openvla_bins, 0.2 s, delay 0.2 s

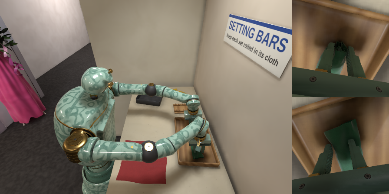R 307 311 839, 19 81 56, -98 8 20, 32. L 329 196 1007, 18 81 55, 98 -9 -19, 24. Base. Camera 786, -5 -82 -57

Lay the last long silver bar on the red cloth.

125 121 123 128 128 128 80 125 120 123 128 128 128 78 128 128 128
